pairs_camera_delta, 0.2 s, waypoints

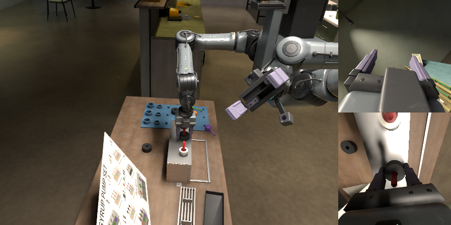R 73 113 1377, -3 85 53, 100 0 7, 50. L 160 -29 543, -52 24 -82, -61 58 55, 94. Base. Camera 1748, 3 -85 -53

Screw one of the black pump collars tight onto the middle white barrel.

R: position x=+1 y=+1 z=+1 rotation rx=-0.8 ry=+21.6 rz=+13.5 grip=-5 | L: position x=+0 y=+0 z=+0
